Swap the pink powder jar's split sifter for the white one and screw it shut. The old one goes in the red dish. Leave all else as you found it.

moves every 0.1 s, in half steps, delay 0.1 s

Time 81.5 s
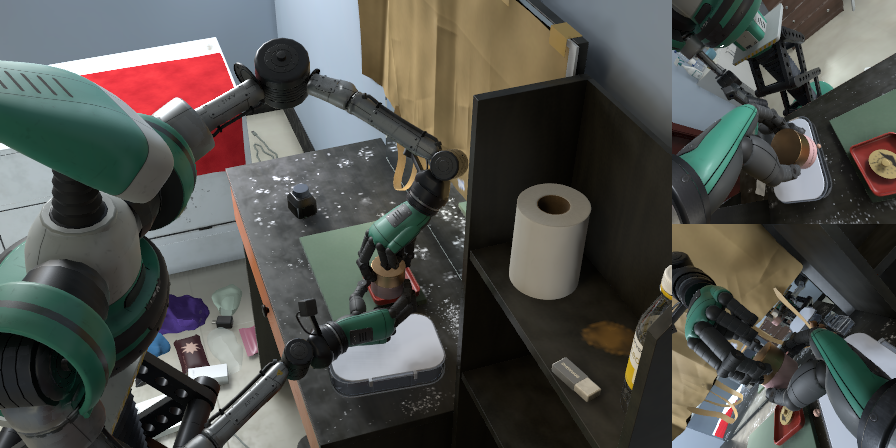C537 R511757537532500595595500468053t517512624i524580625m507580625r490543556l478542551e414761441 L510746542499600500592501539052t515488625i523421625m507421626r490457556l478458551e468673587

hold
hold
L500498500500502500500t501468493i499515497m499516495
L500498500500506500500t500489499i500505500m500506499
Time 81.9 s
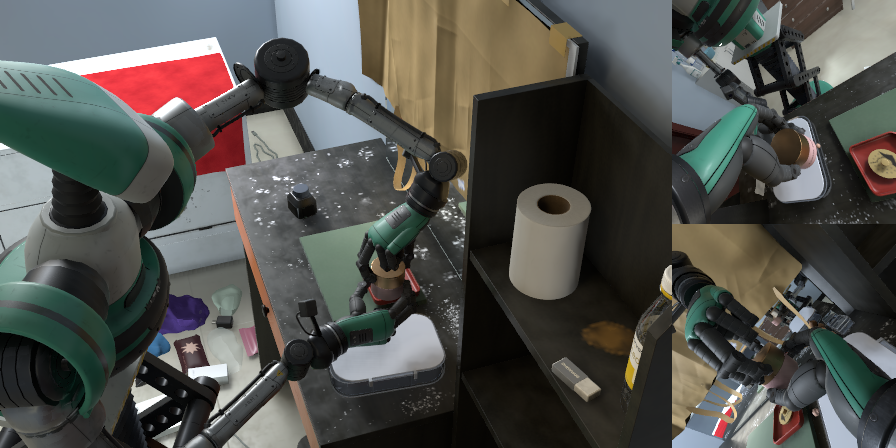C537 R511757537532500595595500468053t517513624i524580625m507580625r490543556l478542551e414761441 L510747542500600501592500539052t515488625i524421625m507420626r490457556l478458551e468673587

Lt500501500i500499500m500499500
Rt502541488 Lt500501500
Lt500501500i499498500m500498500
Lt500501500i499498500m500498500
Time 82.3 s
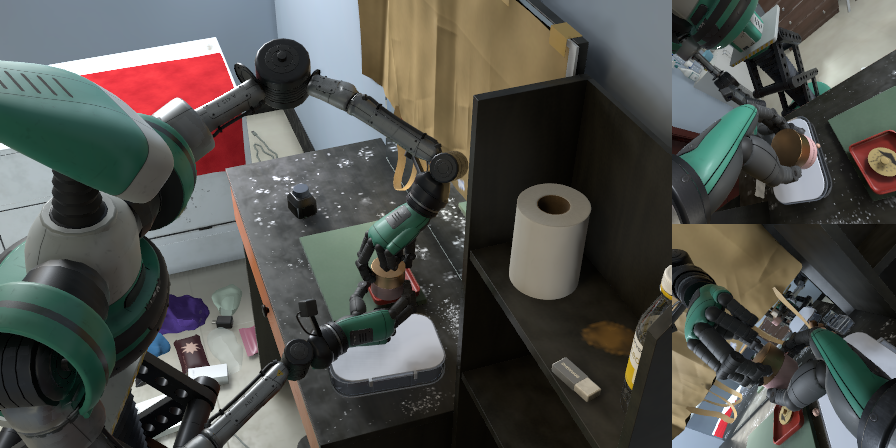C537 R511757538532500595595500468053t516513624i524580625m507580625r490543556l478542551e414761441 L510747542500600501593500537057t515491625i524419626m507419626r490457556l478458551e468673587

Lt500505500i500494500m500495500r500501501l500501501
L500500500500496500500t500509499i500490500m500491499r500500503l500502504
L500500500500476500500t500505500i500493500m500494499r500501504l500501503
L498500499500454500500t500501500i500498500r500502507l501502504
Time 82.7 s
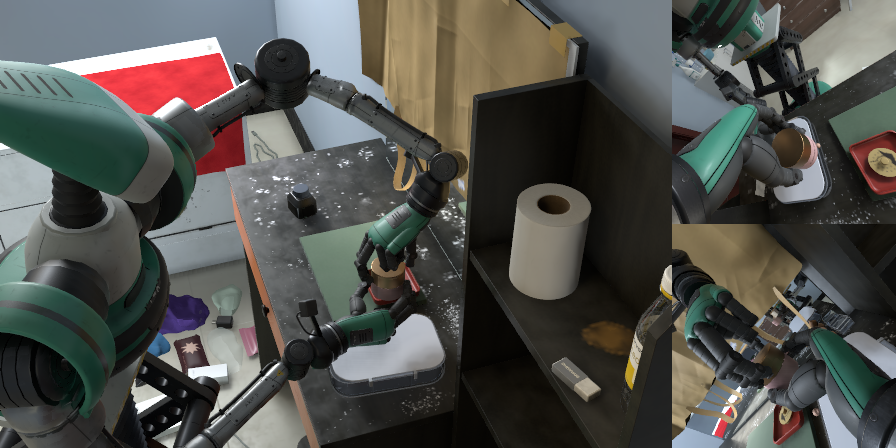C537 R511757538531500595595500469053t515513624i524580625m507580625r490543556l478542551e414761441 L511747541500600501590500544072t515497624i523410626m507411626r490458559l478460554e467673588

L498498501500428500500r500501504l501501504
L498498501500410500500t500498500m499500500r500499503l501501504
L499498502499402498500r500500502
L499500502499400498500r500500502
